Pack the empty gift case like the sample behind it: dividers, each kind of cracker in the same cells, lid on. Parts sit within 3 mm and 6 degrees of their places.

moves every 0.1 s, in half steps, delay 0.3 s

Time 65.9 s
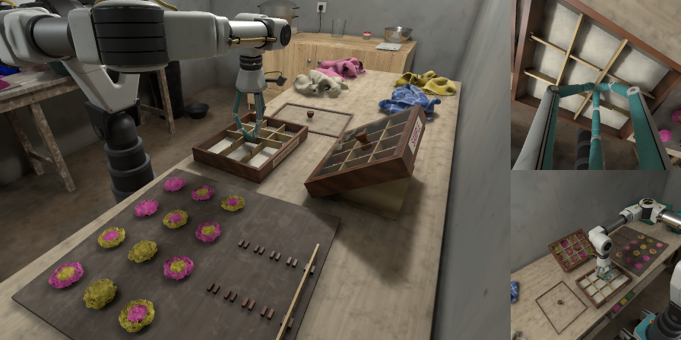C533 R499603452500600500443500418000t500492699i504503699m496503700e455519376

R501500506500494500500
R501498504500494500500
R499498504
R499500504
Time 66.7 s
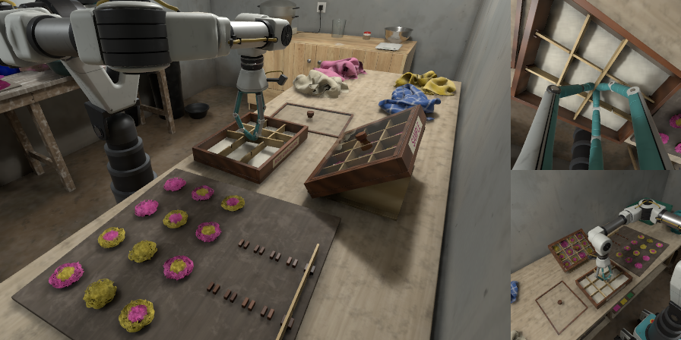C533 R500604453500600500447500415000t500492699i504504699m496503699e456519376

R500500502
hold
hold
R500502502500500502500
R500502502501500504500
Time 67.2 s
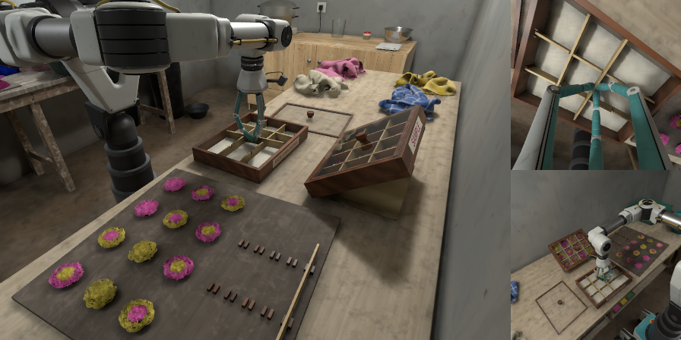C533 R500604453500600500448500415000t500492699i504504699m496503699e456520376

R500504502503500505500
R500504502503500505500
R500506502503500505500
R500504502503500505500
R500504502501500504500
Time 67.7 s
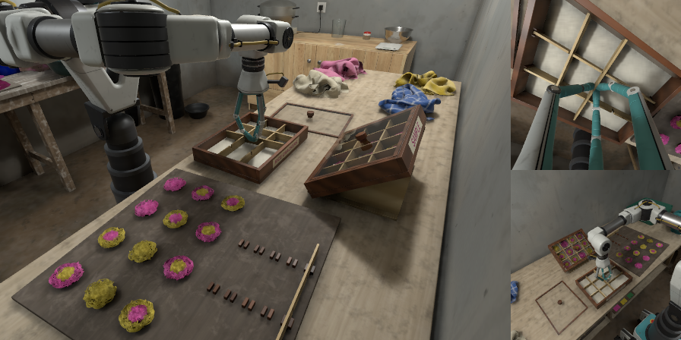C533 R500605453498600501448500415000t500492699i504504699m496503699e456521376

hold
R499500504
hold
hold
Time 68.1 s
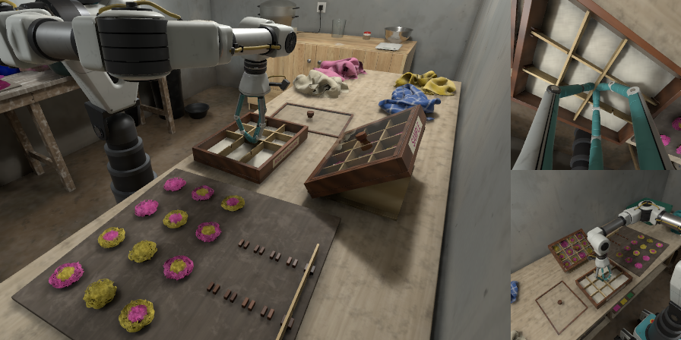C533 R500606453495600503448500415000t500492699i504504699m496503699e456522376

Rt500507497i492495496m508494496
Rt500499500i499500500m500500501
Ri501500500m499500500
Rt500499500i501500500m499500500
Rt500498500i502500500m498500499
Rt500497500i502501500m498501500
R500498502t500493500i508504500m491504500
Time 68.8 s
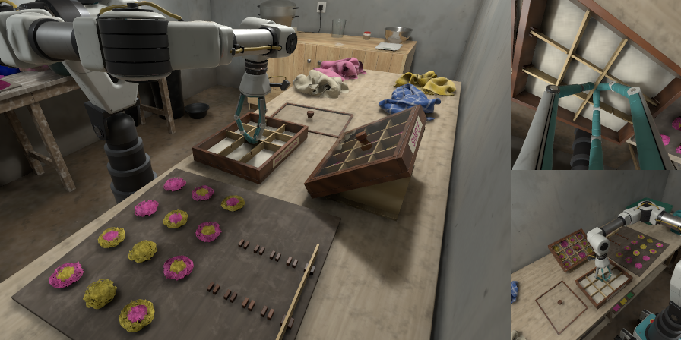C533 R500606453495600503448500415003t500490700i506505700m495505700e456522376

Rt500495500
Rt500498500i505502500m494502500
hold
R500490502
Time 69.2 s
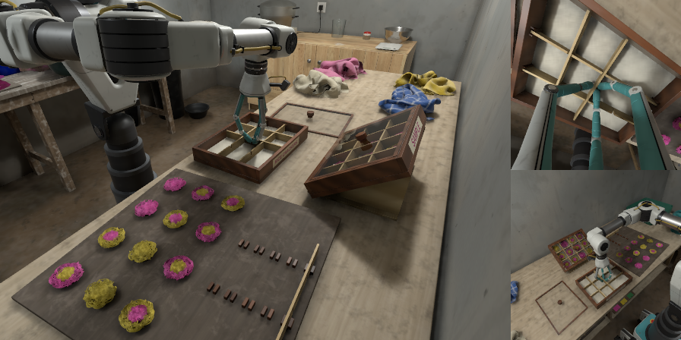C533 R500606453495600503448500415011t500486700i509506700m491506700e456522376

R500476502
R501456496e495474495
R502442486500502500500e490464488
R505444464500510500500
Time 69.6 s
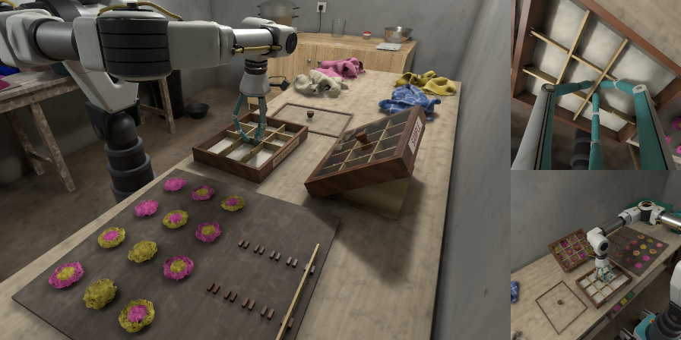C533 R500606453495600503448500415020t500484700i514509700m485508700e456522376

R509460441500522500500
R513474413498532500500
R517486389498540500500
R519490375498544500500
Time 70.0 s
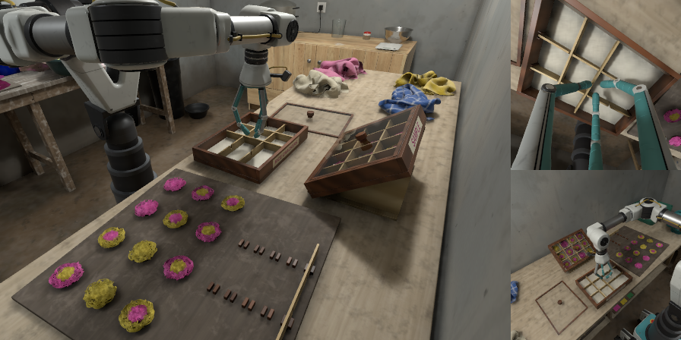C533 R500597449495600503445500416020t500484700i514509700m485508700e453516373

R520490368498546500500
R521490364498548500500
R521490364496548499500
R521492364496548499500
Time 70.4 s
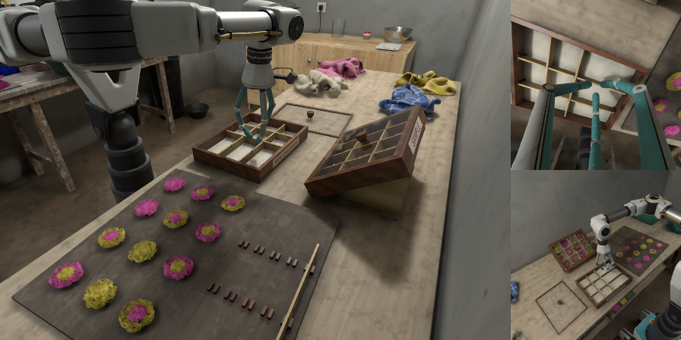C533 R503595431496600503428500430020t500484700i514509700m485508700e445515362

R521492364496546499500
R521492364496546499500
R521492362496546499500
R521490364496546499500
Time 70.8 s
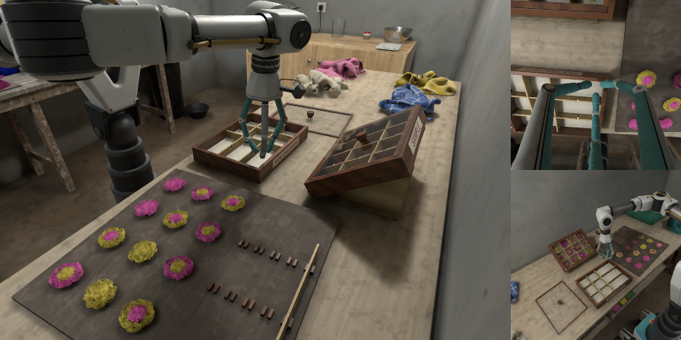C533 R506594412497600503414499449020t500484700i514509700m485508700e438515355

R521490364496548499500
R521490364498548500500
R521490364498548500500
R521492364496546499500
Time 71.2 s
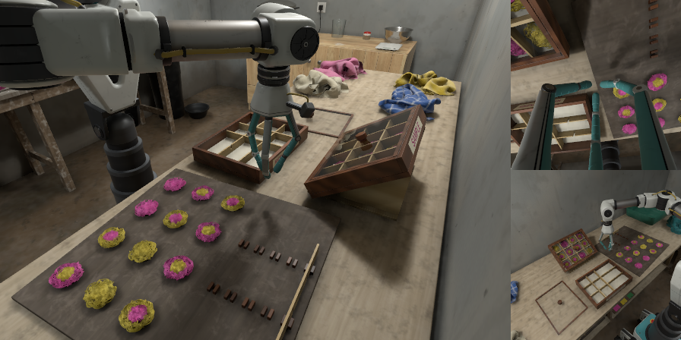C533 R510593386498600502403499476020t500484700i514509700m485508700e430515348

R521492364496546499500
R521490364496546497500
R521490364496548497500
R520490369496546497500
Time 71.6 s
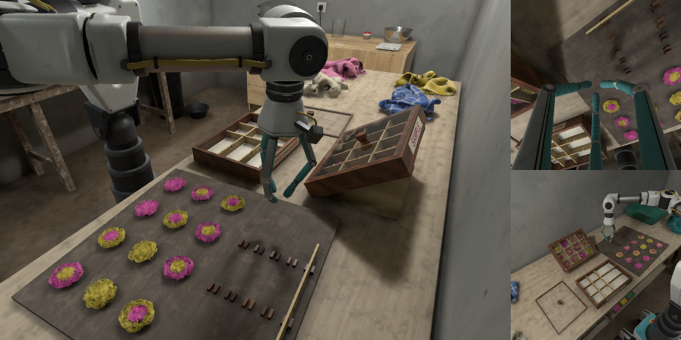C533 R513591366498600502400498500020t500484700i514509700m485508700e427516346

R519492377496544499500
R516500397496536499500
R510516421496528499500
R506532448496518499500
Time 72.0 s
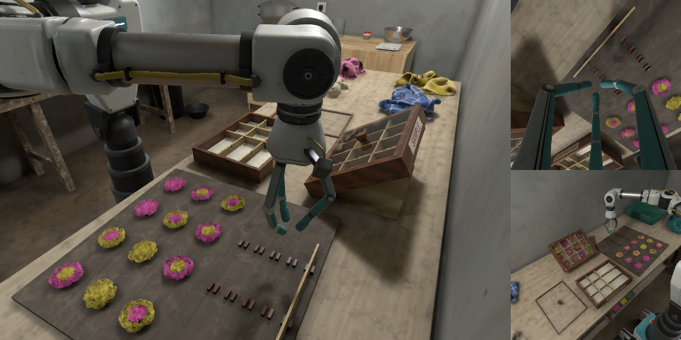C533 R517590341500600501404499529020t500484700i514509700m485508700e429517347

R502540472
R502534490
R500522500
R499510504
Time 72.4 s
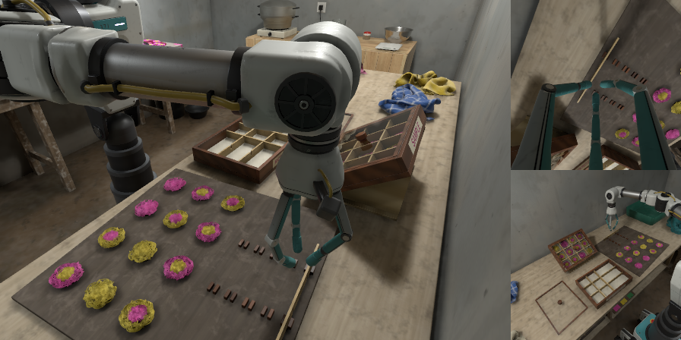C533 R519594328499600500410499543020t500484700i514509700m485508700e432520349

hold
hold
hold
hold
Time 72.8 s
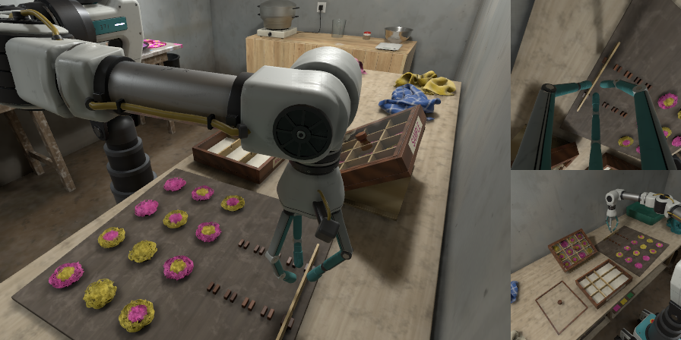C533 R519597327500600500410500544020t500484700i514509700m485508700e432521349

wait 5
R497496504
hold
hold
R499496504
hold
hold
R497510504
R497522504
R497536504
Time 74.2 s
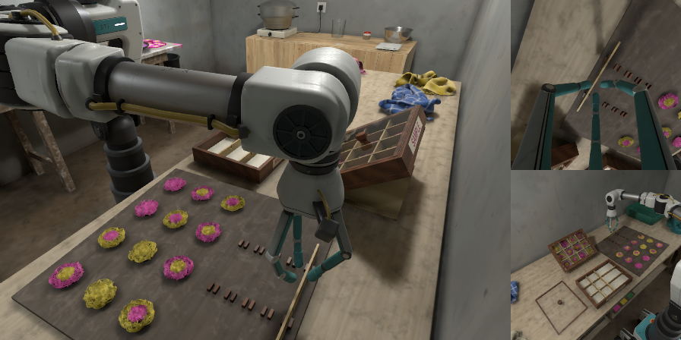C533 R519597327500600500410500544020t500484700i514509700m485508700e432521349

R497542504
R497540504
R497534504
R500522502
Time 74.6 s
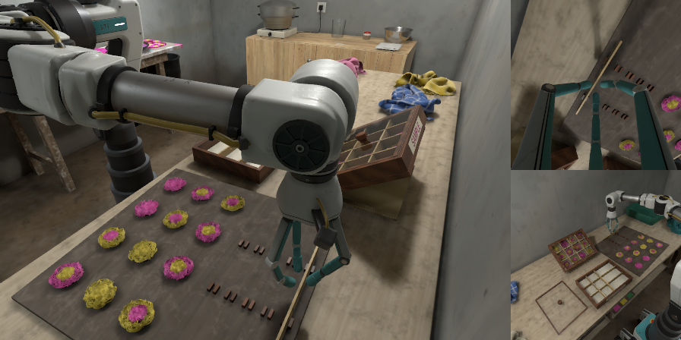C533 R519601327500600500410500544020t500484700i514509700m485508700e432523349

hold
hold
R497498504
hold
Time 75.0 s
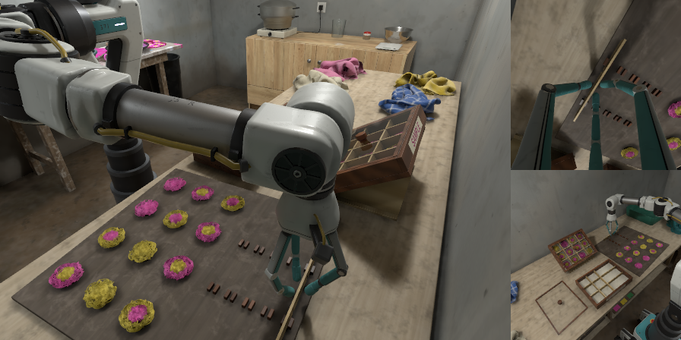C533 R519607327500600500410500544020t500484700i514509700m485508700e432526349

hold
Rt500505500i496497500m505497500
hold
Rt500505500i495497500m505497500
Rt500505500i495497500m505497500
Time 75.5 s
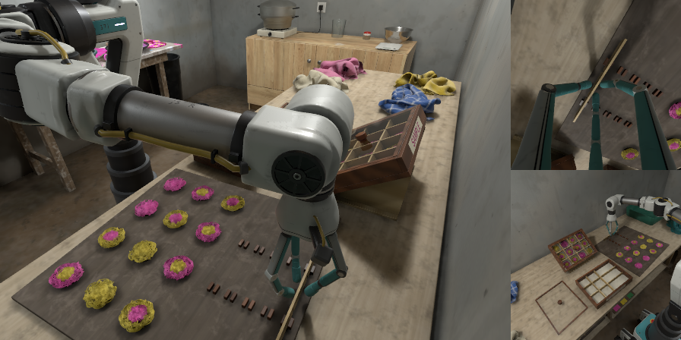C533 R519607327500600500410500544020t500484700i514509700m485508700e432526349

Rt500505500i495497500m505497500
Rt500500499i495497500m501499500
Rt500499499i495496499
Rt500509497i492494496m509494496
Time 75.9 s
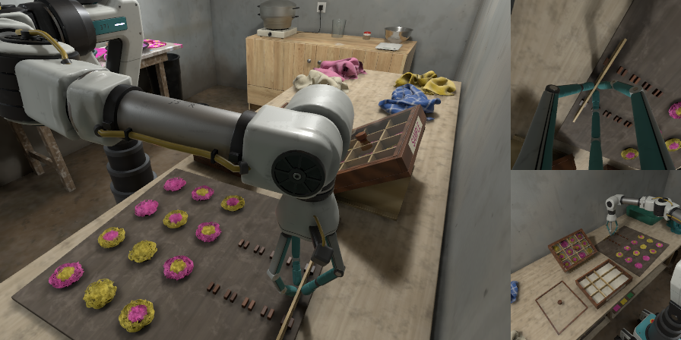C533 R519607327500600500410500544007t500490700i509505700m491505700e432526349

Rt500516495i485490492m518489492
Rt500521492i479487488m524486488
R499488504m522486489
R499472504t500518493
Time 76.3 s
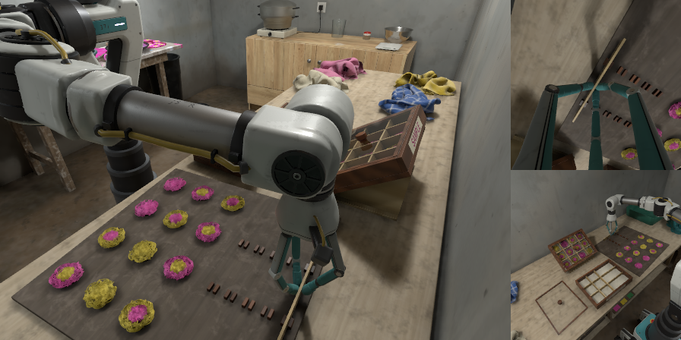C533 R519607327500600500410500544001t500491699i504504700m494504700e432526349

R496456512500498500500t500518493
R492444523500494500500
R487446545500486500500e481464489
R481458572498474500500e472466482
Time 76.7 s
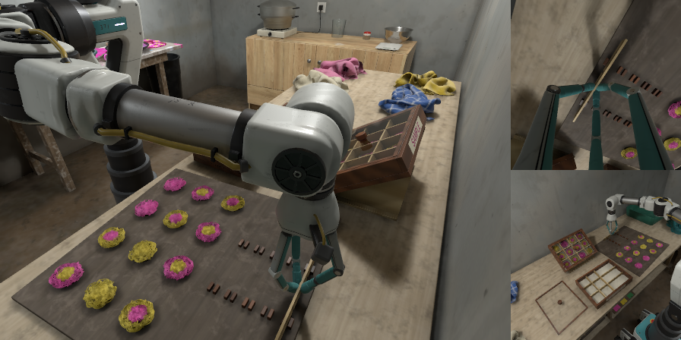C533 R519606327500600500410500544000t500492699i503504699m495504699e432526349

R473470597498464500500
R468478617498456500500
R465480626498452500500
R463482634498450500500
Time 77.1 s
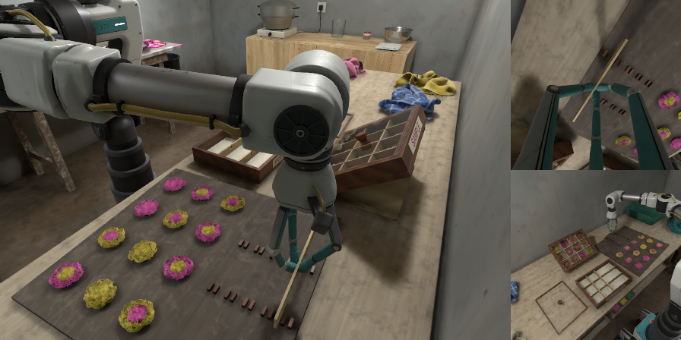C533 R518598332500600499408500538000t500492699i503504699m495504699e429520346

R463480636498450500500
R463480634498450500500
R463482634498450500500
R463482634498450502500
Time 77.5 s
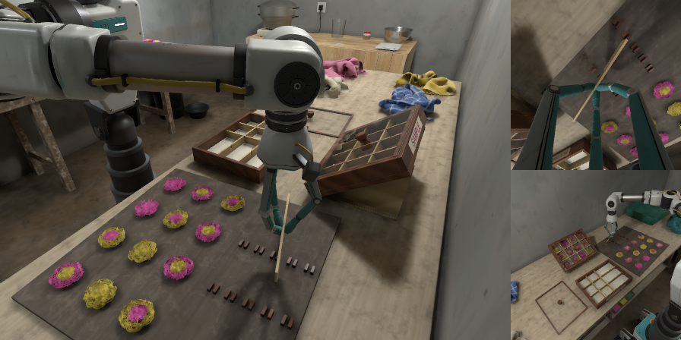C533 R512595354501600497400502510000t500492699i503504699m495504699e423515343

R463482634498450502500
R463482634498450502500
R463482634498450500500e523480520
R463482634498450500500
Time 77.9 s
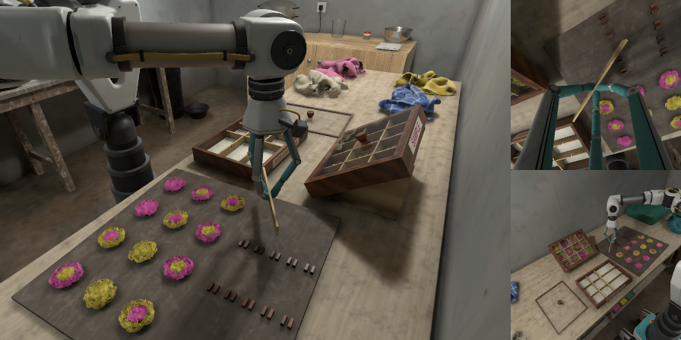C533 R508593373502600496401502485000t500492699i503504699m495504699e423513343

R461482634498450500500
R461482634498450500500
R463482634498450500500
R464482632498450500500
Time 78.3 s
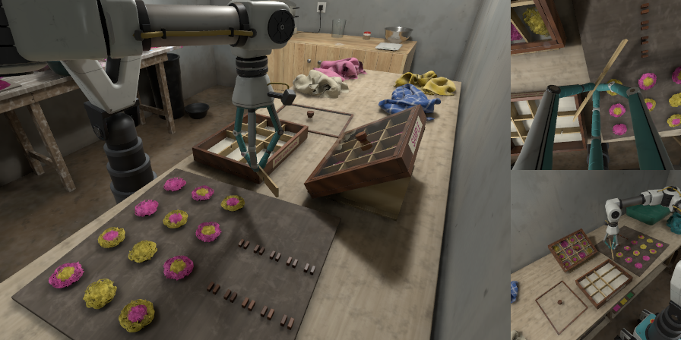C533 R502590394504600495409501458000t500492699i503504699m495504699e427510347

R464482630498452500500
R465484624498454502500
R469492609500460500500
R477506587500466500500
